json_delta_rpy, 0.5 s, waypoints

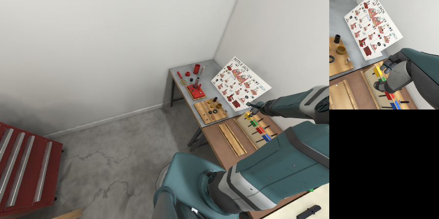R 557 -155 253, 0 0 -100, 95 -33 0, 34, tips 15 22 124, 22 71 125, 4 71 125. Base. Head 25 58. Camera 3 202 859, 49 22 -84, 42 -91 0

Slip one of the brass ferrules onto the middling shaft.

{"arm": {"position": {"x": -0.2, "y": 0.0, "z": 0.1}, "grip": 0.36, "thumb": {"thumb_x": 0.2, "thumb_y": -0.2, "thumb_z": 0.0}, "index": {"index_x": 0.0, "index_y": 0.1, "index_z": 0.0}, "middle": {"middle_x": 0.0, "middle_y": 0.3, "middle_z": 0.0}}, "base": {"forward": 30.6, "left": -3.0, "turn_left": -11.5}, "head": {"pan": -0.2, "tilt": -0.1}}
